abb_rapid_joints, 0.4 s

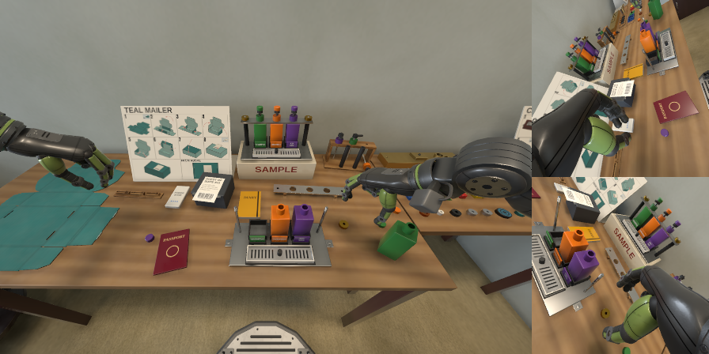R joints 92 81 -78 135 85 -66 25, 371 -236 181, 1 0 -100, 85 53 1, 70, tips 15 4 125, 24 90 126, 7 90 125, -10 40 66, -21 40 59. L joints 97 84 -75 95 121 -86 -46, 398 399 238, 0 -1 -100, -47 88 -1, 14, tips 15 -32 124, 23 -61 126, 7 -61 125, -10 -40 66, -21 -39 59. Torso joints 356. Base. Head 0 43. Camera 104 1 530, 73 0 -68, 0 -100 0
T_ROB_R: MoveAbsJ [92.4,81.3,-77.7,135.3,85.4,-65.6,25.4], vmax, fine, tool0;
T_ROB_R: g_MoveTo 70.4;
T_ROB_R: Set_thumb [14.8,4.2,124.6];
T_ROB_R: Set_index [23.9,89.5,125.6];
T_ROB_R: Set_middle [6.8,89.7,125.5];
T_ROB_R: Set_ring [-9.8,40.1,66.1];
T_ROB_R: Set_little [-21.2,39.6,59.2];
T_ROB_L: MoveAbsJ [97.0,84.2,-75.3,95.0,120.7,-86.1,-46.1], vmax, fine, tool0;
T_ROB_L: g_MoveTo 13.9;
T_ROB_L: Set_thumb [14.8,-32.2,124.2];
T_ROB_L: Set_index [23.5,-61.4,125.6];
T_ROB_L: Set_middle [6.5,-60.8,125.1];
T_ROB_L: Set_ring [-9.7,-40.0,65.9];
T_ROB_L: Set_little [-21.3,-38.7,59.3];
Set_torso [355.5];
Set_base [0.0,0.0,0.0];
Set_head [0.0,42.9];

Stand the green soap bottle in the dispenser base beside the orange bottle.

T_ROB_R: MoveAbsJ [88.0,96.3,-77.6,121.5,110.4,-64.6,-25.1], vmax, fine, tool0;
T_ROB_R: g_MoveTo 70.9;
T_ROB_R: Set_thumb [14.9,3.9,124.6];
T_ROB_R: Set_index [23.9,89.7,125.6];
T_ROB_R: Set_middle [6.7,89.8,125.5];
T_ROB_R: Set_ring [-9.9,40.1,65.8];
T_ROB_R: Set_little [-20.8,39.5,59.1];
T_ROB_L: MoveAbsJ [97.0,84.1,-75.3,95.0,120.6,-86.1,-46.0], vmax, fine, tool0;
T_ROB_L: Set_thumb [14.8,-32.4,124.1];
T_ROB_L: Set_index [23.3,-62.0,125.3];
T_ROB_L: Set_middle [6.5,-61.3,124.4];
T_ROB_L: Set_ring [-9.7,-40.0,66.0];
T_ROB_L: Set_little [-21.0,-38.6,59.2];
Set_head [0.1,42.9];
